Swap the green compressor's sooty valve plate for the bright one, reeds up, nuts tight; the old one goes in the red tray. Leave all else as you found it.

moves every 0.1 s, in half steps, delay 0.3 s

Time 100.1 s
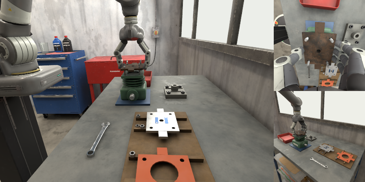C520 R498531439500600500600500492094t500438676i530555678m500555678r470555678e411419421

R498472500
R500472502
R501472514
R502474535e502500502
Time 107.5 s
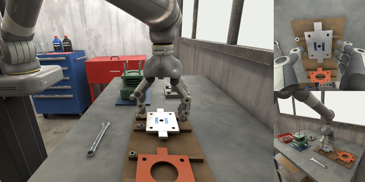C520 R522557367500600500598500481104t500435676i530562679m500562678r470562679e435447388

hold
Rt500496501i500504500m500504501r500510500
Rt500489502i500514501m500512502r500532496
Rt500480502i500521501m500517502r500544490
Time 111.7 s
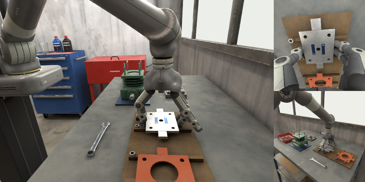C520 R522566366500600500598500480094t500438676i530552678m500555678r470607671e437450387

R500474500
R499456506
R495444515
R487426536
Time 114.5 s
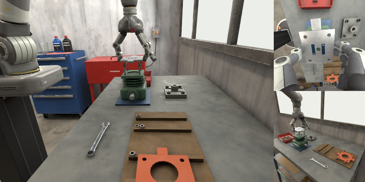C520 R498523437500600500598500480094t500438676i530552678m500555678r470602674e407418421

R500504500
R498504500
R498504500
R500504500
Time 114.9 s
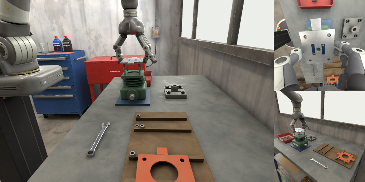C520 R498525437500600500598500480094t500438676i530552678m500555678r470602674e408418420

R500504500
R500504500
R498504500
R498506500
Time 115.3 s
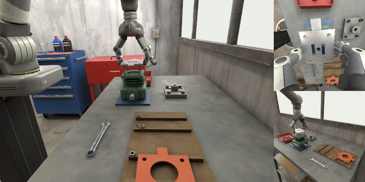C520 R498528437500600500598500480094t500438676i530552678m500555678r470602674e409419420

R498506500
R500506500
R500504500
R500504500
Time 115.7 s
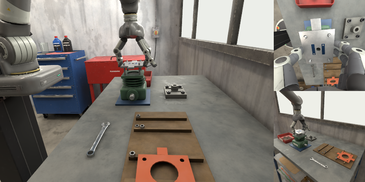C520 R498530437500600500598500480094t500438676i530552678m500555678r470602674e410419419

R498504502
R498504502
R500504500
R500504500
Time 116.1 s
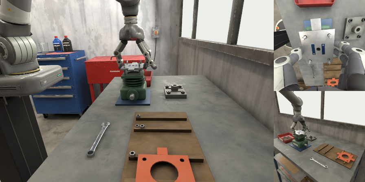C520 R498532437500600500598500480094t500438676i530552678m500555678r470602674e411420419

R500504500
R498504500
R498506500
R498506500
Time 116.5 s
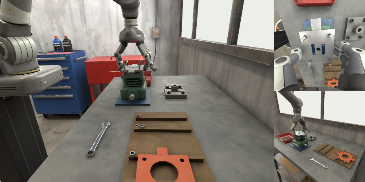C520 R498535437500600500598500480094t500438676i530552678m500555678r470602674e412420419

R500504500
R500504500
R500504500
R498504500
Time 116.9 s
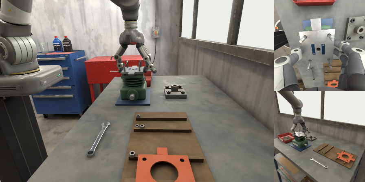C520 R498537437500600500598500480094t500438676i530552678m500555678r470602674e413420419

hold
hold
R500500500t500517500i500486499m500485499r500503498
Rt500503500i500498500m500497500r500501500
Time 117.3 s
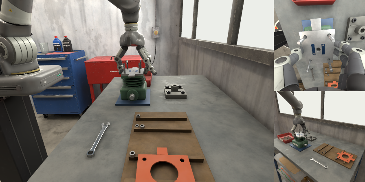C520 R498539437500600500598500480094t500438676i530552678m500555678r470602674e414421418

Rt500499500i500501500m500501500
R498498500t500498500i500502500m500502500
R498484500t500497500i500503500m500503500
R500468500t500495500i500508500m500506500r500504498
R500458500t500486500i500518500m500514500r500513491
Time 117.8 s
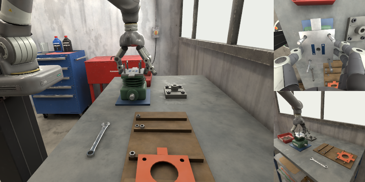C520 R498539437500600500598500480097t500436676i530553678m500556678r470602674e414421418

R498456500t500483500i500524500m500519500r500515490
R500452500t500477500i500523500m500519501r500510493
R500454498500502500500t500484500i500518500m500515501r500506495
R504464478500508500500i500511500m500509501r500508493
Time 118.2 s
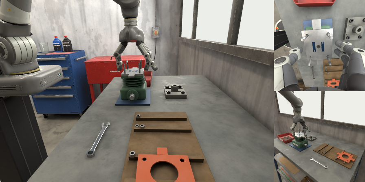C520 R498533437500600500598500480111t500430676i530562678m500564678r470607671e411420419

R506472454500516502500i500505500m500507499r500508493
R510484421500530502500
R515496395500540500500t500499500
R515506385500542500500
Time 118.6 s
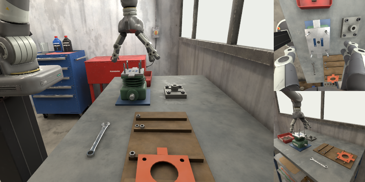C520 R498523435501600500597499477152t500409676i530589678m500586679r470618662e407418420

R515514383500542500500
R514526387500540500500e522518459
R514536391500540500500
R514542391498540500500
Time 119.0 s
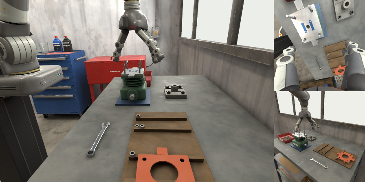C520 R501522414500600500587500451152t500407676i530591678m500590678r470624657e408419416

R515544393498540500500
R515544393498540498500
R514544391498540498500
R513542393498538500500
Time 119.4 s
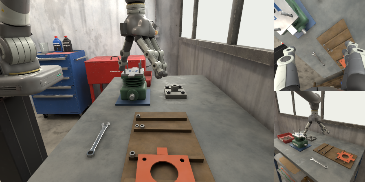C520 R504529389499600500568501426152t500407676i530591678m500590678r470624657e415424407

R515542395498538500500
R515544393500540498500e532550447
R513544393498540498500e530554444
R514544391498540498500
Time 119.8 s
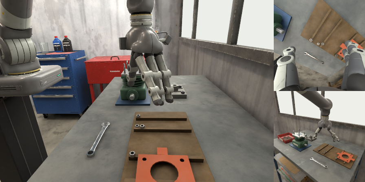C520 R508539364499600500542500409152t500407676i530591678m500590678r470624657e423432397

R515544395498538498500
R514542399498536500500
R513536407498534500500
R510528433498526498500
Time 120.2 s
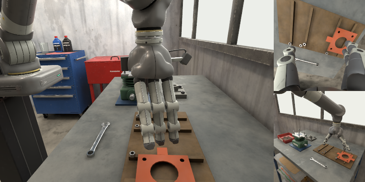C520 R511549340500600501512501401152t500407676i530591678m500590678r470624657e431445385

R505516460498516498500
R501506482
hold
R502498500
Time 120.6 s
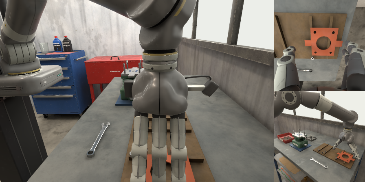C520 R514557320499600501486501401152t500407676i530591678m500590678r470624657e437460376

hold
R500500500
R500510500
R500522498
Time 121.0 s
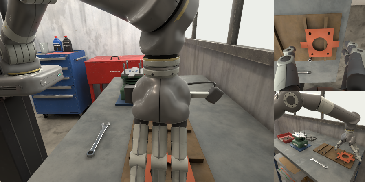C520 R514558318500600500483500401152t500407676i530591678m500590678r470624657e438462375

R500528498
R500528498
R500524500
R500520502
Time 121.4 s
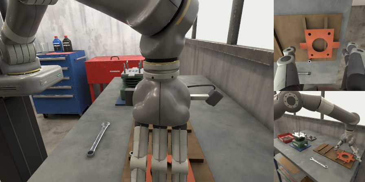C520 R514560318500600500484500401152t500407676i530591678m500590678r470624657e438463375

R500512500
R500504500
hold
hold
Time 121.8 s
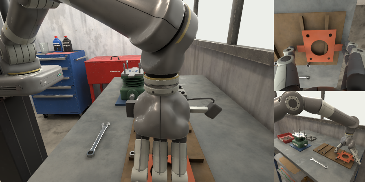C520 R514565318500600500484500401152t500407676i530591678m500590678r470624657e439465374

Rt500509500i500491500m500491500
Rt500505501i500498500m500498500
Rt500504501i500498501m500497501r500497503
Rt500506503i500496502m500494503r500493506
Rt500508503i500493502m500492503r500493506
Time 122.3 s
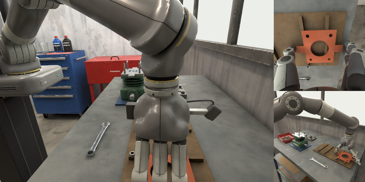C520 R514566318500600500484500401152t500408676i530590678m500590678r470624657e439466374

Rt500508502i500494501r500492506
Rm500493502r500492506
Rm500492502r500492506
Rt500508502i500496501r500492505
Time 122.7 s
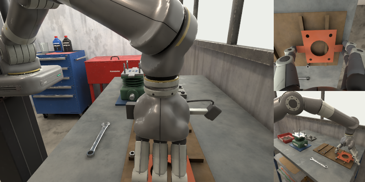C520 R514566318500600500484500401149t500413678i530583680m500586679r470619662e439466374

Ri500495501r500492505
Rt500509502m500491502r500493504
R500492500r500493504
R500480500
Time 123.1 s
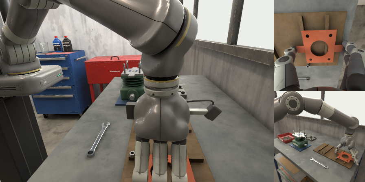C520 R514566318500600500484500401148t500414677i530583680m500586679r470609669e439466374

R499468506500498500500r500496502
R497460516500494500500
R496456536500486500500i500494502r500497501
R493458564500476500500
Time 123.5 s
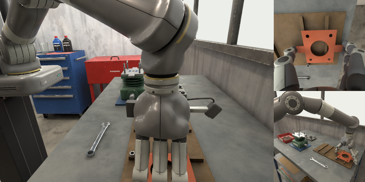C520 R514564318500600500484500401148t500414677i530583679m500586678r470601674e439465374

R489460583500470500500r500497501e471432535
R488458591500466502500e467432539
R486456591500464502500
R487456593502464500500
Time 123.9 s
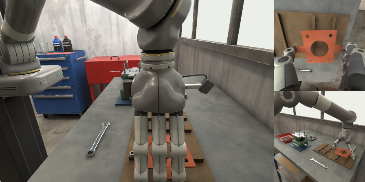C520 R513556326501600500495500400148t500414677i530583679m500586678r470597675e436455379

R487456595502466500500
R487456593502466502500
R487456593502466502500
R488458591502466502500
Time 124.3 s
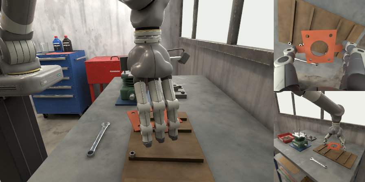C520 R510546347501600499522499402148t500414677i530583680m500585678r470596676e428440389

R487456593502464500500
R489456594500464500500
R489458594500466502500
R487458593502466502500
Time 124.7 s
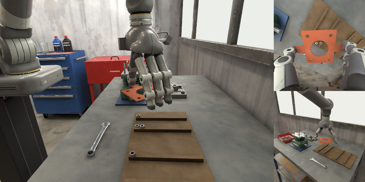C520 R507538365500600499544499410148t500414677i530583680m500585678r470596676e421430399

R487462595502464500500
R487468597502464500500e473482528
R486478599502464502500e478486522
R486486599502462502500
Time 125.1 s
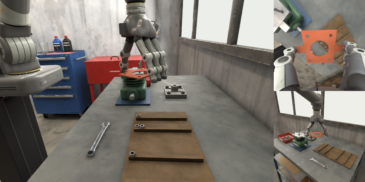C520 R504527388500600499569499428148t500414677i530583680m500585678r470596676e413423408

R486494601500462500500
R486500601500462500500
R488504591502466500500
R490510577502472500500
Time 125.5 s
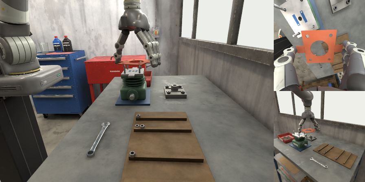C520 R501522408500600500585500448148t500414677i530583680m500585678r470596676e408419414

R493510560502478500500
R495506540500484500500
R496504522500492500500
hold
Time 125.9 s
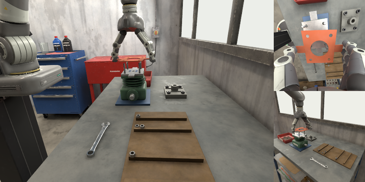C520 R498523431501600500597499476148t500414677i530583680m500585678r470596676e406417420

R500498500502500500500
hold
hold
R500504500
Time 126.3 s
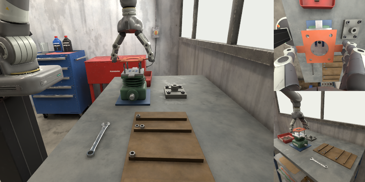C520 R497524437500600500599499484148t500414677i530583680m500585678r470596676e407417421

R500508500
R500510500
R500510500
R500510500
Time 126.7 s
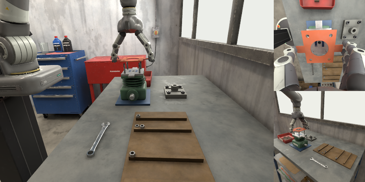C520 R497524437500600500599500484148t500414677i530583680m500585678r470596676e407418421

R500510500
R500510500
R500508500
R500508500
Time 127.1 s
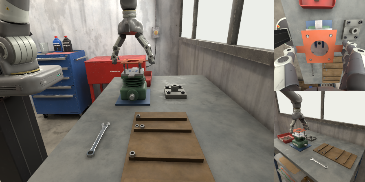C520 R497526437500600500599500484148t500414677i530583680m500585678r470596676e408418420

R500510500
R500510500
R500508500
R500508500
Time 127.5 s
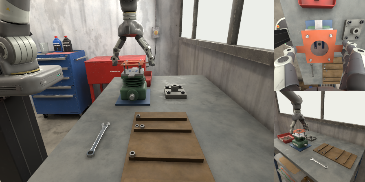C520 R497528437500600500599500483148t500414677i530583680m500585678r470596676e409418420

R500510500
R500510500
R500510500
R498510500
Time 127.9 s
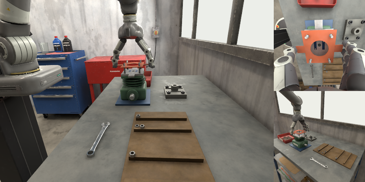C520 R497531437500600500599500484148t500414677i530583680m500585678r470596676e410419420

R498510500
R500508500
R500508500
R500510498
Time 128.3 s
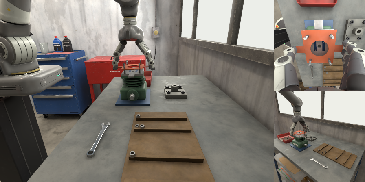C520 R497533437500600500599500484148t500414677i530583680m500585678r470596676e411419419

R500510498
R500510500
R500508500
R500508500
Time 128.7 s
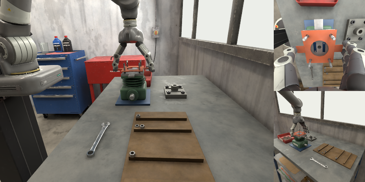C520 R497535437500600500599500484148t500414677i530583680m500585678r470596676e412420419

R500506500
hold
hold
Rm500492502r500499500
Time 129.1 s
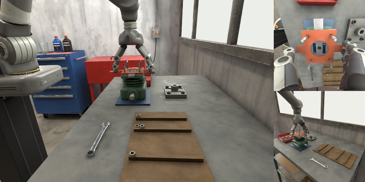C520 R497537437500600500599500484148t500414677i530583680m500585678r470596676e413420419

Rt500507503i500496501m500494502r500498501
Rt500502501i500500501m500498501r500498501
Rt500499501i500503500m500500501r500497502
Rt500498500i500504499m500500501r500497501
Rt500497500i500506498m500501500r500497501
Rt500496500m500502500
Rt500496499m500504499
Ri500501500m500503500
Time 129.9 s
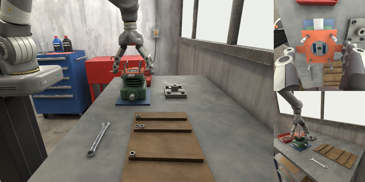C520 R497538437500600500599500484152t500412677i530586679m500587678r470592678e413420419

R500498500m500501500
R500484500
R500468500
R500458500
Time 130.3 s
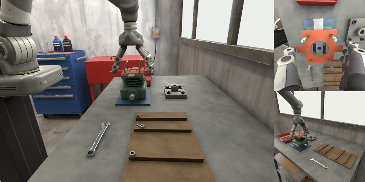C520 R497538437500600500599500484152t500408676i530591678m500591678r470591678e413420419

R498452500
R500452500
R504454501
R526464503500498502500
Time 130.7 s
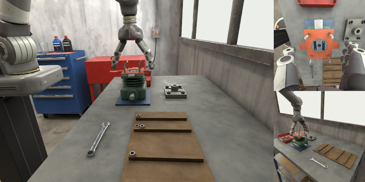C520 R497530437501600500599500484152t500407676i530590678m500590678r470591678e410419420

R554474506e543520485
R585486511500496500500e573538481
R609494514500494500500
R621498516500494500500
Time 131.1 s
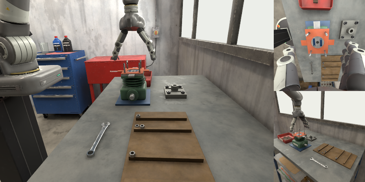C520 R501521437500600500599500484152t500407676i530590678m500590678r470591678e408418421

R621504516500494500500
R609526514
R598554511498496498500
R574586509499496496500
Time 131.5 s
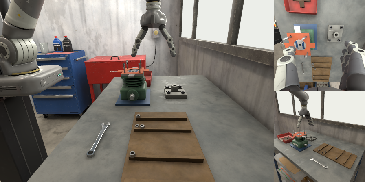C520 R526519440499600500599501488152t500407676i530590678m500590678r470591678e428430418

R550606507
R534610504501498496500
R526606503
R518582503e524538492
